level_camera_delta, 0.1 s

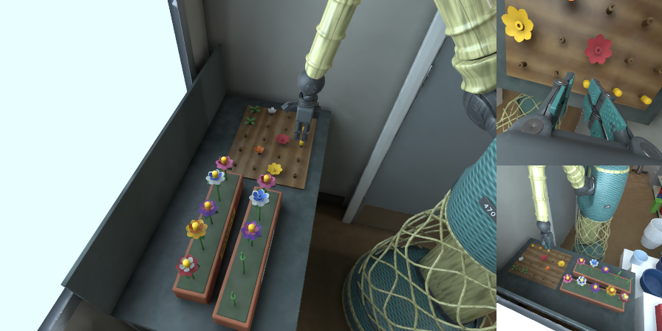R 189 807 812, -1 100 0, 27 1 96, 28. Base. Camera 912, -1 78 63, 100 2 0

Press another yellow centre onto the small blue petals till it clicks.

R508518515501500500500 B500500500
